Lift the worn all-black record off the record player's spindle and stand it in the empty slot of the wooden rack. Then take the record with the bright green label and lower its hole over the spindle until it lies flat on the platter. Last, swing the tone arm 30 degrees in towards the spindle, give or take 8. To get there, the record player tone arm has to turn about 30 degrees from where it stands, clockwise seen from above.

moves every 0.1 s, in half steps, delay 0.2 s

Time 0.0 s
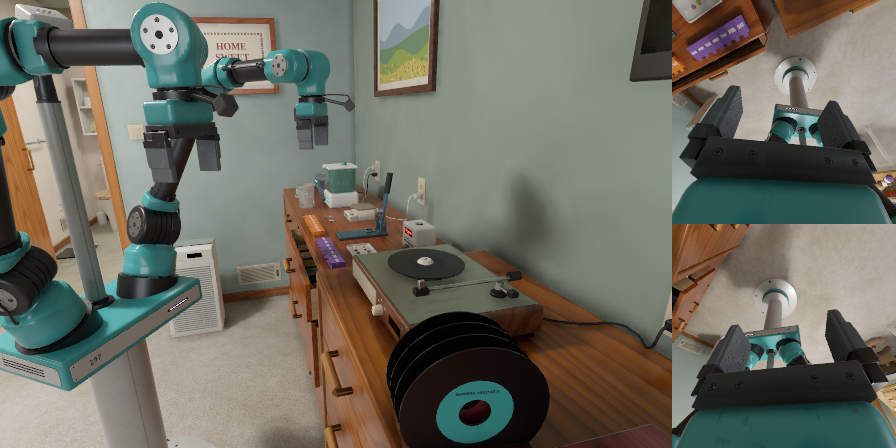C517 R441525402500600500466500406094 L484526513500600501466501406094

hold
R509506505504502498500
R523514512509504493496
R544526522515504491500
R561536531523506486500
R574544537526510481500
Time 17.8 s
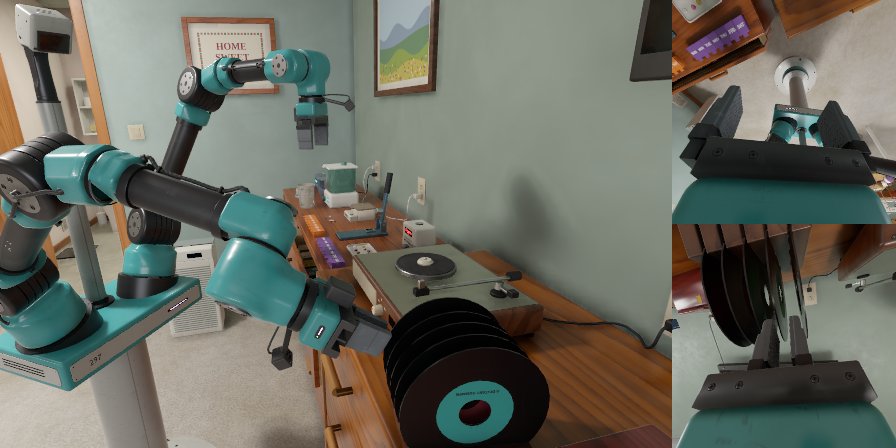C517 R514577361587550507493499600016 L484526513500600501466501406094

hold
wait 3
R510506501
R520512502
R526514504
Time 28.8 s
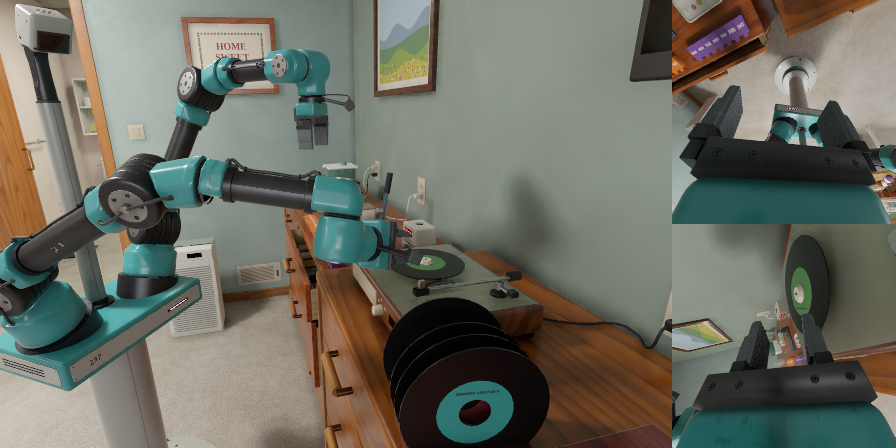C517 R534574441567537564490590458040 L484526513500600501466501406094

R506494479465492495500
R506496479466492497500
R506496477465490495500
R506502477467490495500
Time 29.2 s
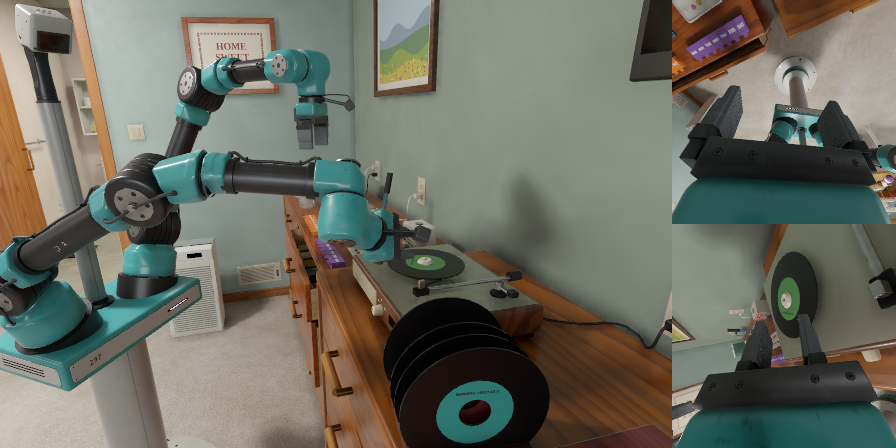C517 R535572437565551557497577436034 L484526513500600501466501406094

R506504477467492495500
R504504478466492497500
R504506478466492497500
R506506477465492495500
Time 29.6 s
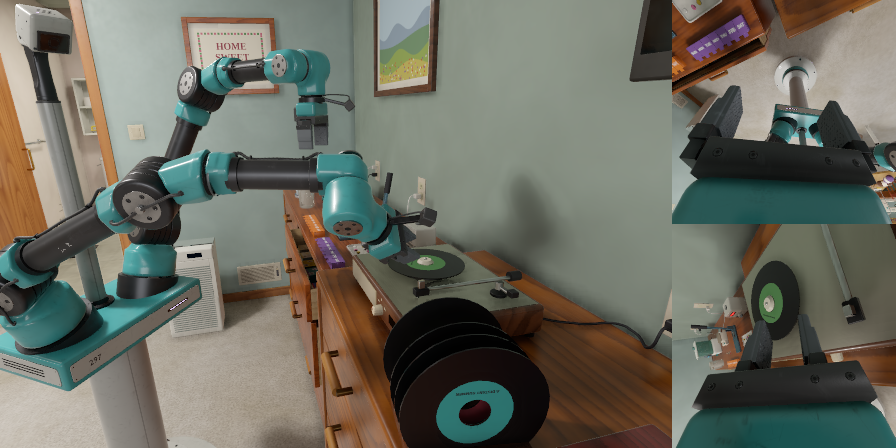C517 R536573432563562548504558419034 L484526513500600501466501406094

R506506475467490495500
R506506475468490497500
R506508475466492497500
R506508477465492495500
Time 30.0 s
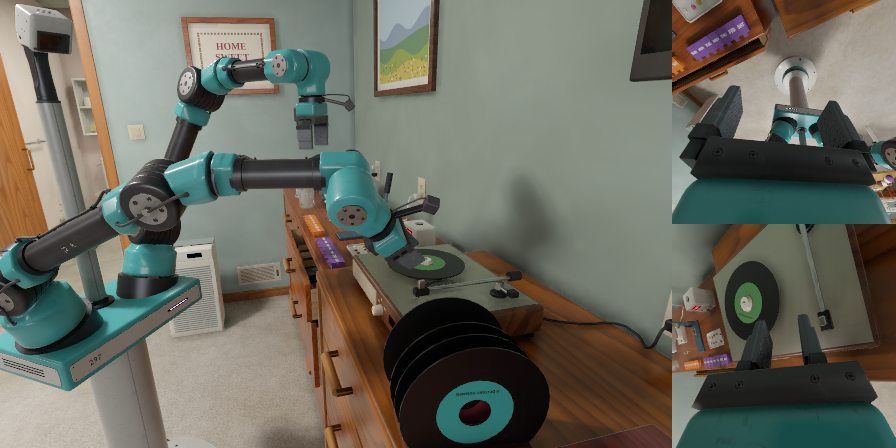C517 R537574426562570535512536407034 L484526513500600501466501406094

R506508477467492495500
R506506479470492497500
R506504481472492497500
R505502486480494496500
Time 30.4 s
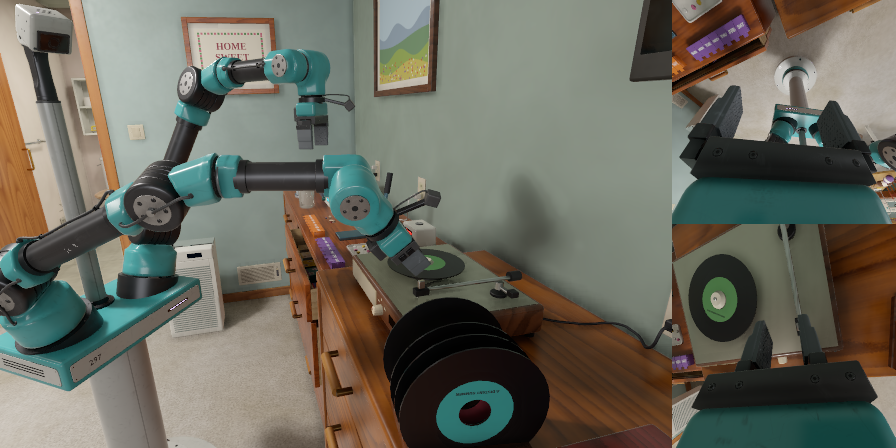C517 R539576421562576521519512403034 L484526513500600501466501406094

R501502490486498497500
hold
R500500498498500500500
hold
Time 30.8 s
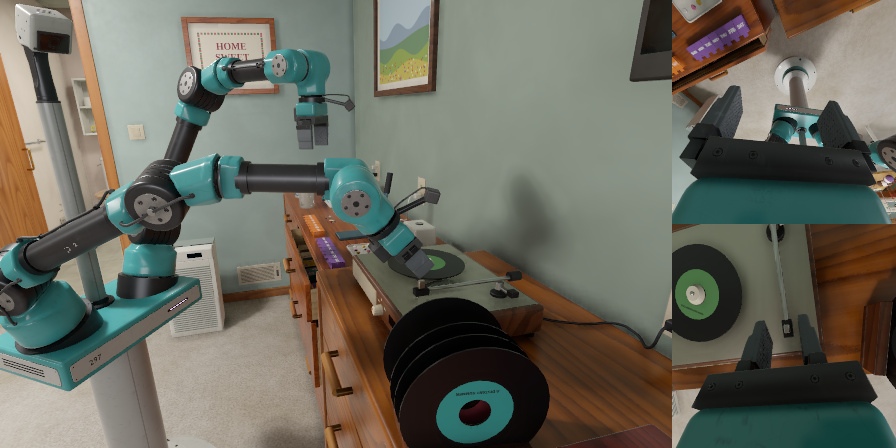C517 R539576419563577514522500402034 L484526513500600501466501406094

hold
hold
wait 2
R508510503500500500495
R516518505500500500490
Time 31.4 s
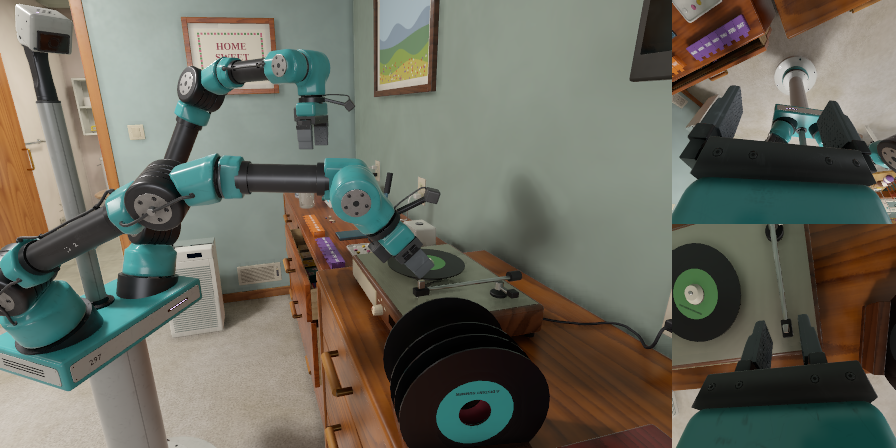C517 R539576419563577514522500402034 L484526513500600501466501406094

R518526504
R514524503500500500496
R508524503
R504518502
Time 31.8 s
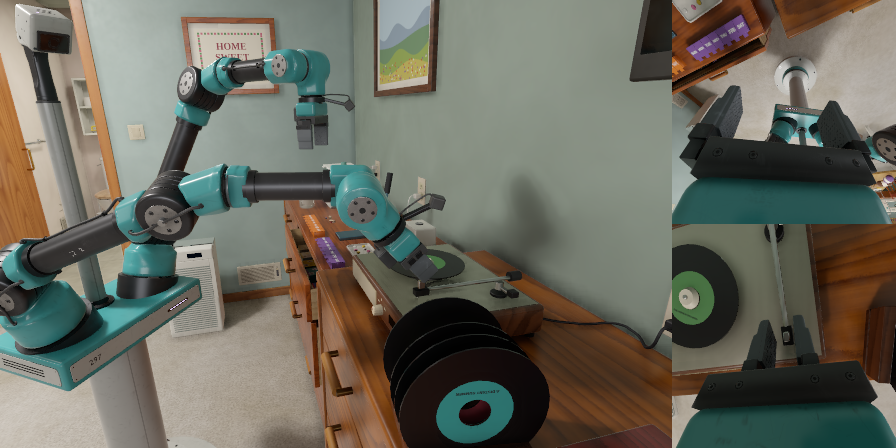C517 R542581420563577514522500402020 L484526513501600501466501406094

R502510500
hold
R500500500
R500500500500500500480
